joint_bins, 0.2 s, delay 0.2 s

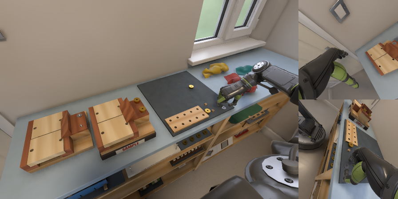R joints 53 82 -65 52 130 -87 -107, 349 -596 17, 0 0 -100, 34 94 0, 18, tips 17 24 107, 17 69 108, 6 43 74, -10 40 66, -21 39 59. L joints 109 65 -73 102 83 -92 36, 479 329 318, 0 0 -100, -100 0 0, 96, tips 15 12 123, 21 -106 124, 4 -106 125, -13 -107 122, -28 -104 102. Torso joints 345. Base. Camera 95 -39 519, 65 -33 -69, -45 -89 0

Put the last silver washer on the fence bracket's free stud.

127 125 128 125 127 128 126 48 128 128 128 128 128 128 128 128 128 128 128 128 128 128 128 128 128 128 128 128 128 128 255 128 128 128 128 128 128 128 128 128 128 128 128 128 128 128 128 128 128 128
